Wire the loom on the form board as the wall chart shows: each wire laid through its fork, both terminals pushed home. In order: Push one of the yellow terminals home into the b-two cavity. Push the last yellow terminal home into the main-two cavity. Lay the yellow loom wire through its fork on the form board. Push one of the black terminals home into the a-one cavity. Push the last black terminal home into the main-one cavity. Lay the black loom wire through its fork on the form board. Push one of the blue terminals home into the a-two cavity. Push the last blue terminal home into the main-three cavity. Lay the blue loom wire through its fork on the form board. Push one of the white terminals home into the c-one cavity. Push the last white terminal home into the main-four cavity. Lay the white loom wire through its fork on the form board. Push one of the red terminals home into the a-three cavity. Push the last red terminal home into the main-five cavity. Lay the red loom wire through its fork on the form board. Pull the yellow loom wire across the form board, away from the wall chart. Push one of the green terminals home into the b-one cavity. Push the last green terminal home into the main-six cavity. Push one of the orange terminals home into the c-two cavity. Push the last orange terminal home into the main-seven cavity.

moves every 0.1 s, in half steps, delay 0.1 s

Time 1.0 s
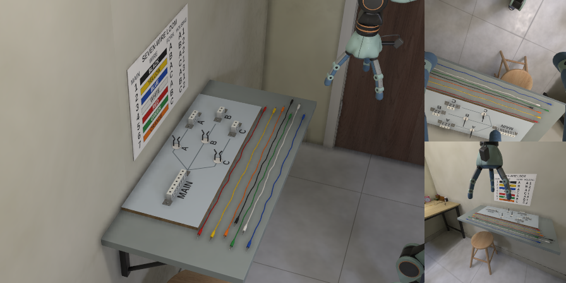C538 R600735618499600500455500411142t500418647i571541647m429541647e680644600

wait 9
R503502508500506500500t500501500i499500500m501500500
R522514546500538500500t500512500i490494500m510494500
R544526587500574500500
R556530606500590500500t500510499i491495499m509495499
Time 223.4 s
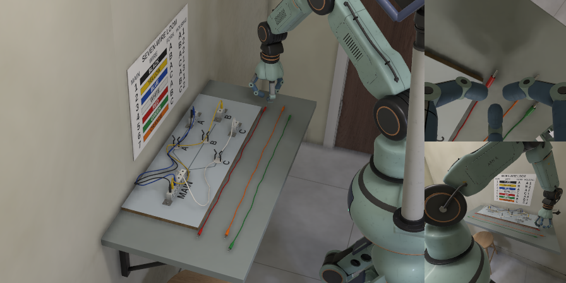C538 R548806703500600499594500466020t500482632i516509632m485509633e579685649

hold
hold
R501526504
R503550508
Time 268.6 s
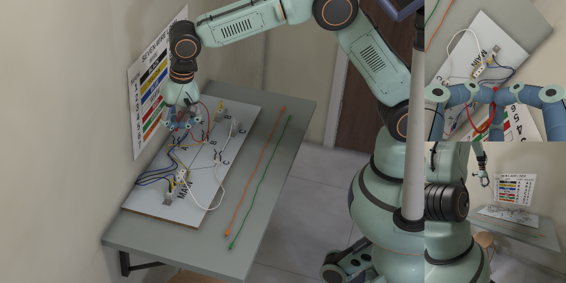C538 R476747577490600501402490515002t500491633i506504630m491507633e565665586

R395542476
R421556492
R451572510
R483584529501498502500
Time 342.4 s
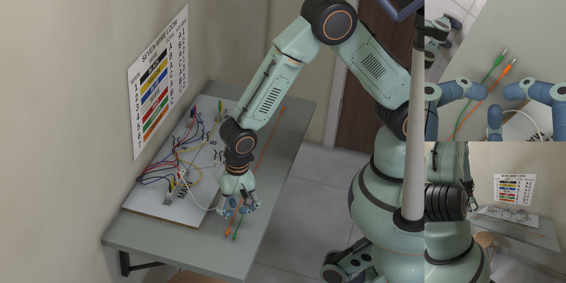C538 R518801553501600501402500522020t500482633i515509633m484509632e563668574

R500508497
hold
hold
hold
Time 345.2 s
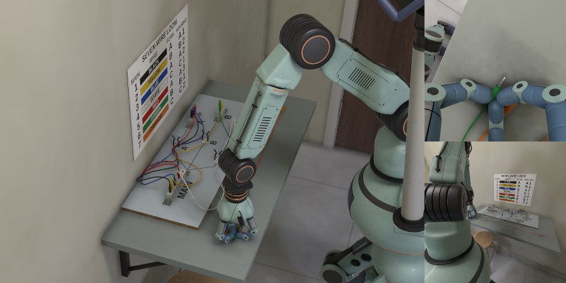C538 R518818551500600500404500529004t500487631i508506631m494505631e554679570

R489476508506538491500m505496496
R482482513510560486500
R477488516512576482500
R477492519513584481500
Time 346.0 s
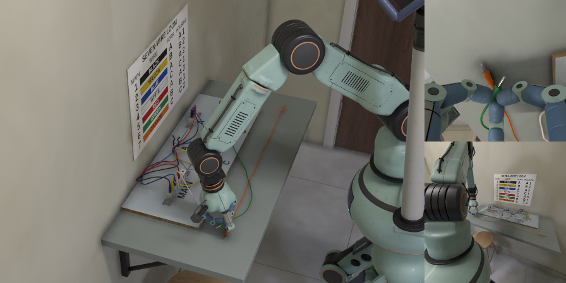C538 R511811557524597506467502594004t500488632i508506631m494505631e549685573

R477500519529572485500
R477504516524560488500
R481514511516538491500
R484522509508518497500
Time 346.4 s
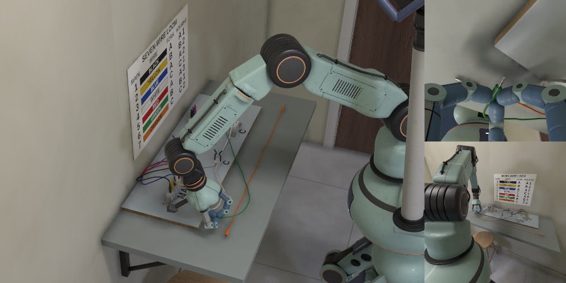C538 R506811561539592508520483596004t500488632i508506631m494505631e542695574

R483516507503506500500
R482504505
R482496503499498506500
R478492500498496511500
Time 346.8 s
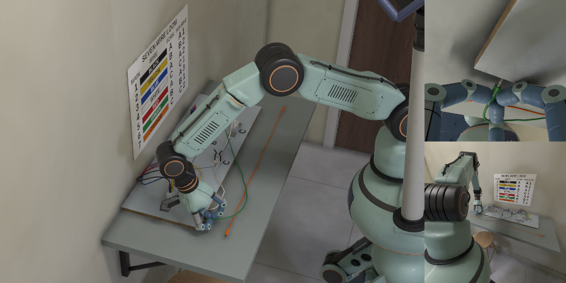C538 R503814562541591508528479594004t500488632i507506631m494505632e540700574

R480490499496494522500
R486492500492492535500
R489488505490490538500
R491486509491488536500m506495496
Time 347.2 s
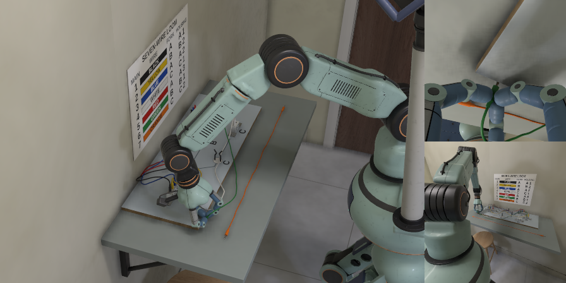C538 R498812562526596506527487595003t500488632i507503630m493506632e543693575

R490488510491490533500t500504498i498500500m505495497
R488486511494492526500i499500500m504495497
R493466507498494514500m505495496
R498448504498498504500t500504498i498500499
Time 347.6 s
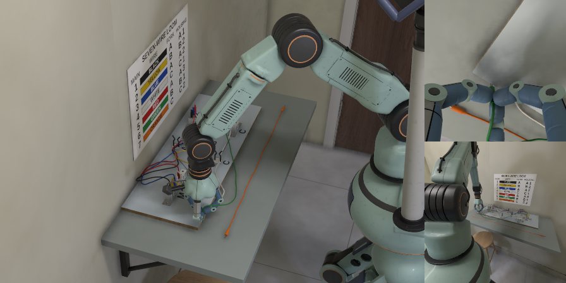C538 R496809564502600501522499598003t500488632i506503630m493506633e550682578

R500464500
R500488500t500504498
hold
hold
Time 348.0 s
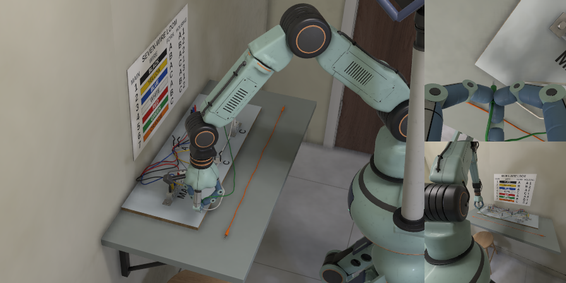C538 R495802564500600500521500598003t500489632i507503631m493506633e553677580

hold
hold
hold
hold
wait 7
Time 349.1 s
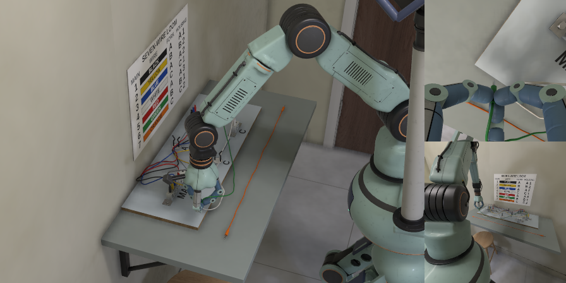C538 R495802564500600500521500598003t500489632i507504631m493506633e553677580

hold
R498452501500494500500
R496404501500486500500
R493394500500466500500
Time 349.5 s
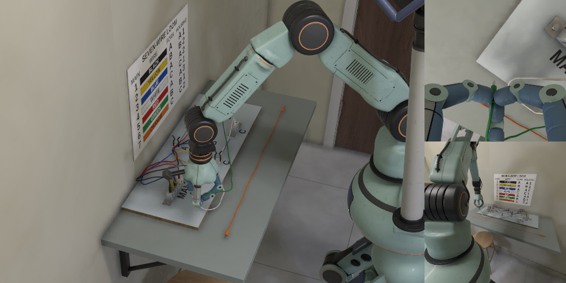C538 R495795565500600500518500598003t500489632i507504631m493506633e555675580

R486408500500444500500t500505497i496498498m507494495
R478416500499426498500i496498497m507494494
R477420502499414498500i495498497m508494494
R477422502500410500500t500506497
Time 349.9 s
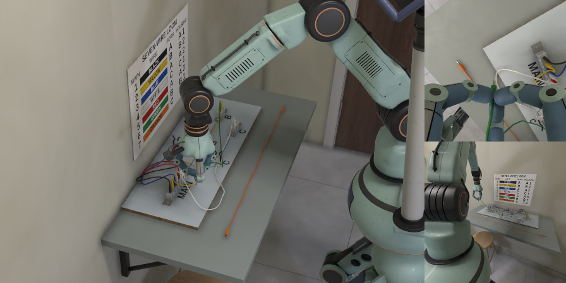C538 R491774565500600500471500596002t500489632i507503631m493506633e563667581

R474430501500414500500
R462448498500428500500m508493494
R449474494499446498500
R434508490499470498500
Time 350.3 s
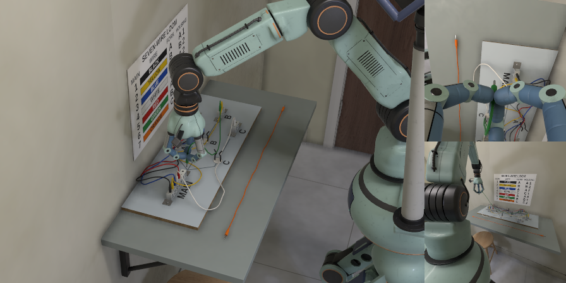C538 R484761564499600500423500564002t500489633i507504631m493506634e564666582

R420534487500488500500
R420548487
R432554489
R457556501
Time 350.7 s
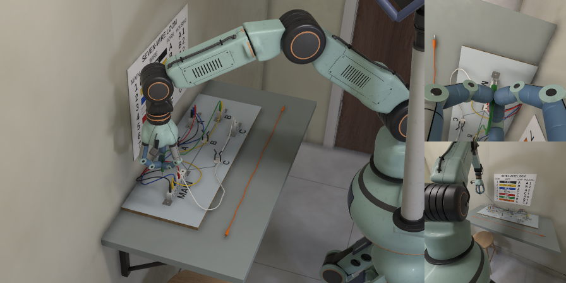C538 R468768562501600500417501556002t500489633i507504631m493506634e551681579

R483558517
R511548541
R534536559
R559526556501502502500
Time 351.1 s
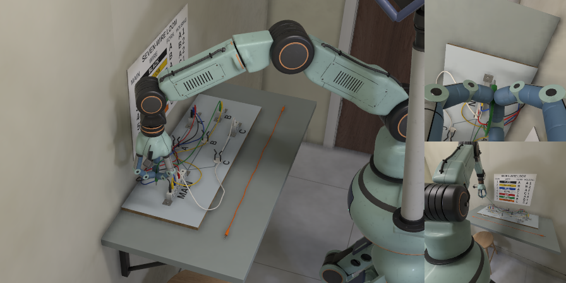C538 R466779567500600500417500556002t500489633i507504631m493506634e546688580

R575520541500508500500
R571512528500526500500
R556508524500546500500
R534504528500566500500
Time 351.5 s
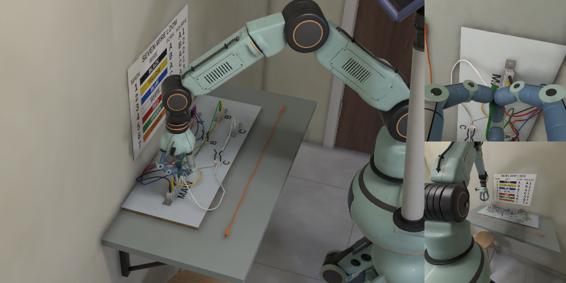C538 R481783576499600500426500567002t500489633i507504631m493506634e554677585

R517502535500584500500
R509500538500590500500
R510500539500590500500
R510500539500590503500
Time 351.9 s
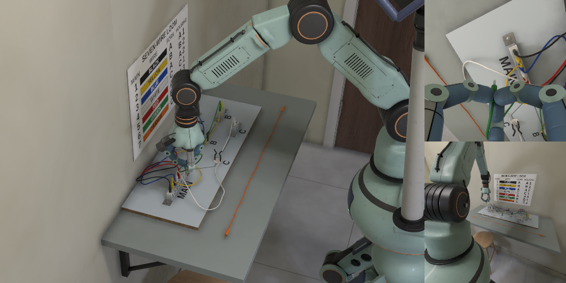C538 R485784584499600499480500598002t500489633i507504631m493506634e557673589

R509500540500592503500
R507498539500592500500
R508500539500590500500
R508502539501586502500
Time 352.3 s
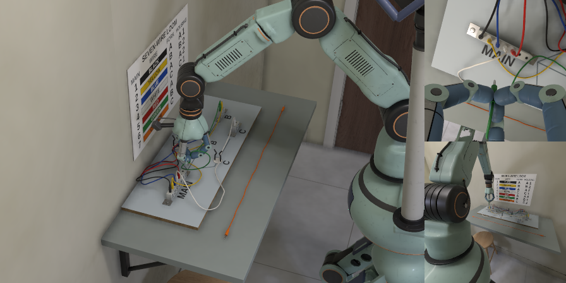C538 R486784593497600500548501588002t500489633i507504631m493506634e559671592

R505504538501584502500
R491514533501564502500
R475528530501544502500
R457542525500524500500
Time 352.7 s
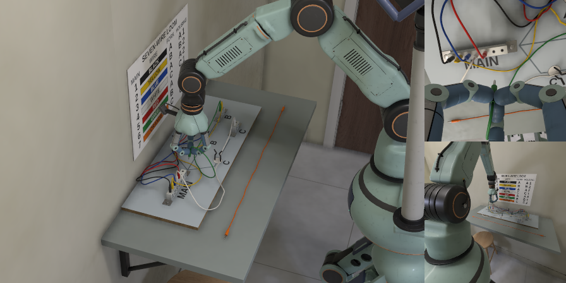C538 R486786601496600501587502550002t500489633i507504631m493506634e559672596

R450546520
R468530510
R488510504
hold
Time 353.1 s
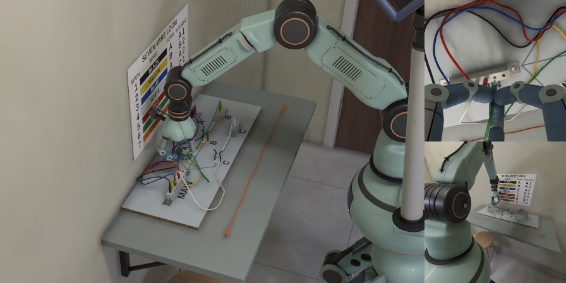C538 R478793604497600501590502544002t500489633i507504631m493506634e551681598

hold
hold
R505516497
R510532493
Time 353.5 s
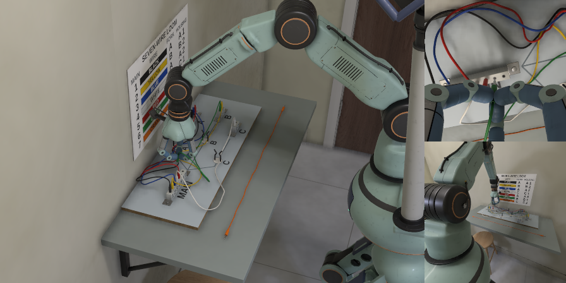C538 R478794604497600502590502544002t500489633i507504631m493506634e551681598

R511536492
R511532492
R510524493
R505516497
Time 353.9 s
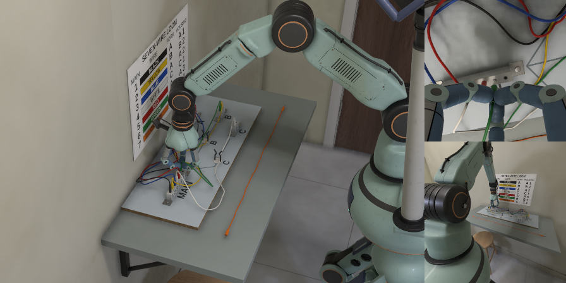C538 R480801602497600502590502544002t500489633i507504631m493506634e549683597

R500510503
R496510505
hold
R500506503
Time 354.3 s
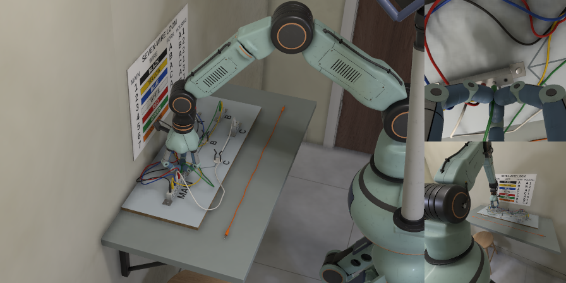C538 R480803603496600502590503544002t500489633i507504631m493506634e548684597

hold
hold
hold
R497508502t500508495i492496495m511492491
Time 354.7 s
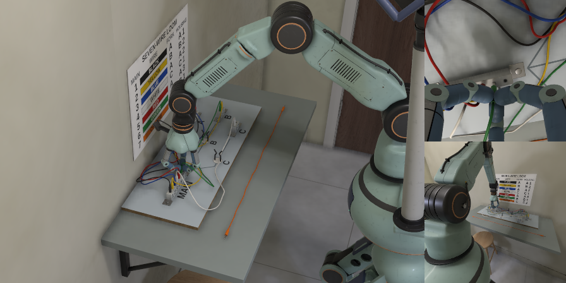C538 R480803603496600502590503544002t500489633i507504631m493506634e548685598

R496510505t500513491i486492489m517489485
R496516505t500517487i482490483m521486478
R497518502i481489482m522486478
R498522501
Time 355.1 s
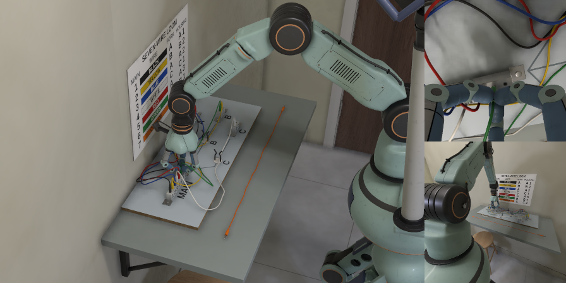C538 R479804603496600501590503544002t500490633i507504631m493506633e548686598

R498526501
R498522501
hold
hold
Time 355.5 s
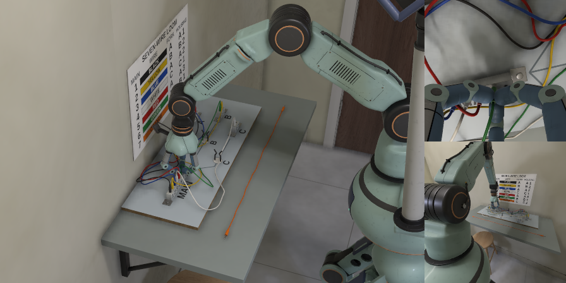C538 R479805603496600501590503544002t500490633i507504631m493506633e547687598

R500506503
R500496503
R500494503500500500500
R498494501
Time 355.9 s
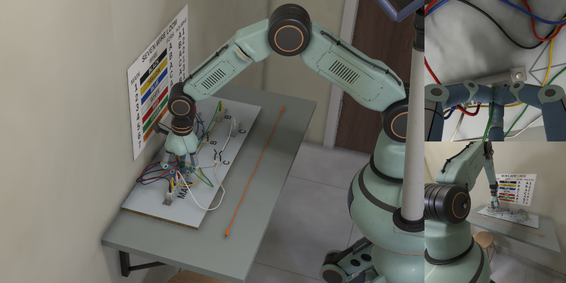C538 R479805603497600501590502544002t500490633i506504632m493506634e547686598

Rt500518486i481489481m523485477
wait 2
Rt500512489i487492486m516489483
Rt500501496i499499495m503497493
Rt500493500i508505500m493502498
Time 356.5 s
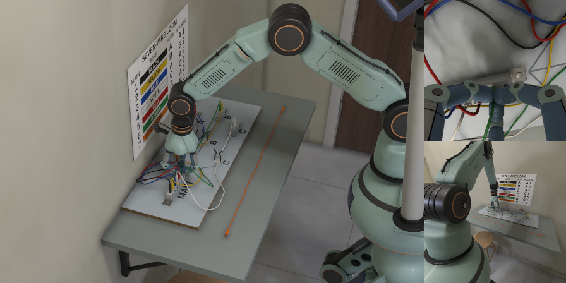C538 R479805603497600501590502544002t500490634i506504632m493506635e547686598

Rt500492500i510506501m491503499
Rt500492500m490504500
Rt500497499i504502501m495502500
Rm499501500
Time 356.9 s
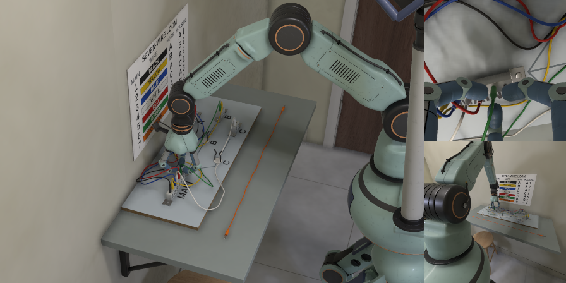C538 R479804603496600501590503544020t500482633i515509633m484509632e547686598

R503494500t500501500
R507462507
R515432519
R532428536500504500500
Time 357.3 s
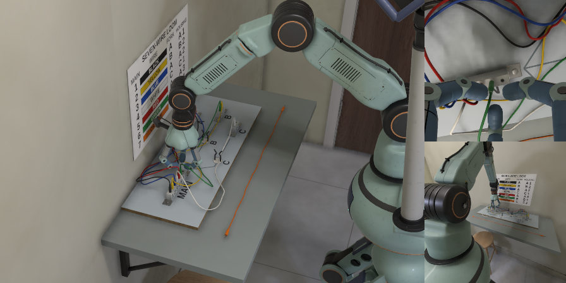C538 R480798605496600501590503544020t500482632i516509633m484509632e549683598

R548440554499508498500
R561464570499514498500
R569484581499520498500
R574494585499522498500
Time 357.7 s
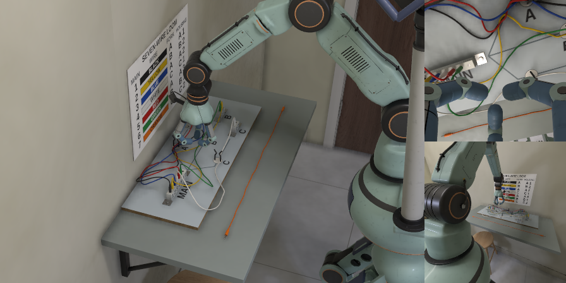C538 R492788618496600501593503536020t500482633i516509633m484509632e559672603

R576498588500522497500
R575500587500522497500
R575500587499524498500
R575500587499524498500
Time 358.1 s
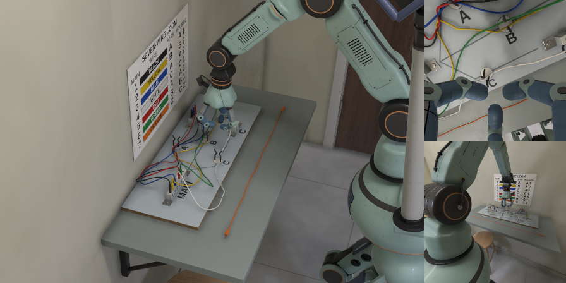C538 R508787637497600501598503520020t500482633i516509633m484509632e568667610

R573500588500524497500
R575502587500522497500
R576500588500522497500
R576500588500524497500
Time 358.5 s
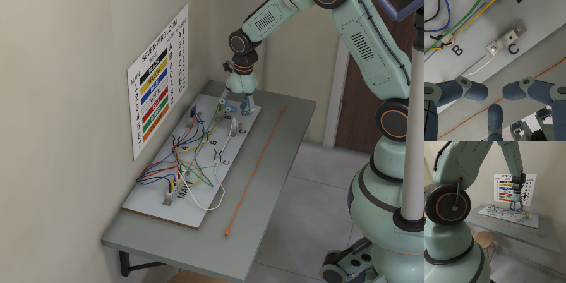C538 R525787657498600500600502502020t500482633i516509633m484509632e575665618

R575500587502524499500
R576500588500522500500
R575500587499522498500
R574504585500522497500
